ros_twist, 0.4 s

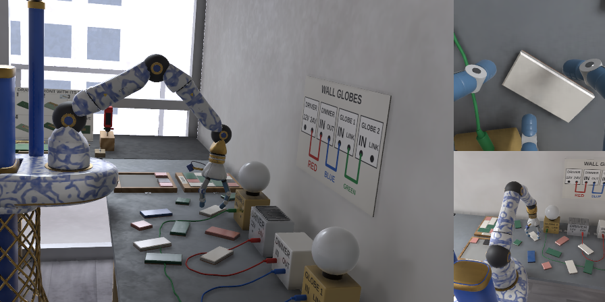R 549 -76 42, -13 -11 -99, 72 68 -17, 75, tips 0 -45 147, 39 23 147, -39 22 147. Base. Camera 114 -1829 638, 26 94 -22, 97 -25 8

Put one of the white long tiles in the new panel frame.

twist: {linear: {x: 0.013, y: -0.002, z: -0.032}, angular: {x: 0.00, y: 0.00, z: 0.02}}
gripper: {position: 0.074}
thumb: {thumb_x: 0.000, thumb_y: 0.000, thumb_z: 0.000}
index: {index_x: 0.000, index_y: 0.000, index_z: 0.000}
middle: {middle_x: 0.000, middle_y: 0.000, middle_z: 0.000}
cmd_vel: {linear: {x: 0.000, y: 0.000}, angular: {z: 0.000}}
